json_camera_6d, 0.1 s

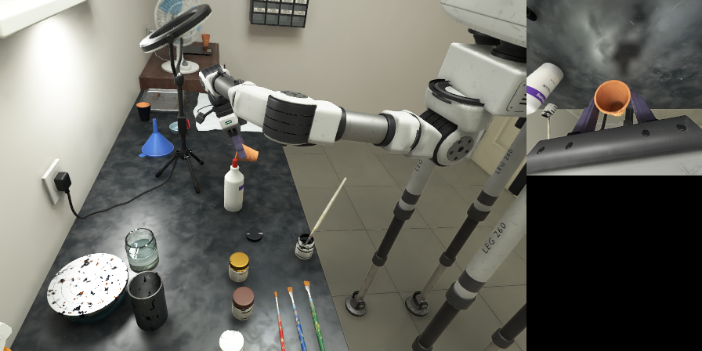R -63 -72 950, 33 87 37, -6 -37 93, 52. Camera 577, 9 -81 -58
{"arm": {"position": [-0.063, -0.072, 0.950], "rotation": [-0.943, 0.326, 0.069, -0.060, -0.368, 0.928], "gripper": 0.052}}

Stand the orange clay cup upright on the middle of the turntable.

{"arm": {"position": [-0.040, -0.083, 0.914], "rotation": [-0.960, 0.279, 0.007, -0.097, -0.357, 0.929], "gripper": 0.047}}
